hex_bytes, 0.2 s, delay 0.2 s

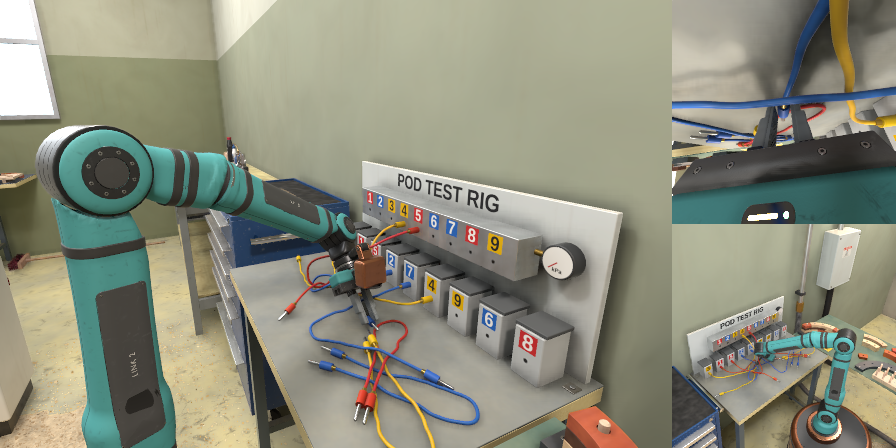R 67 463 788, 33 79 -51, 84 0 54, 20. Camera 479, -1 28 96, 100 2 0

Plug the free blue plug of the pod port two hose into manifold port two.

8347FB7AA800800800FFF
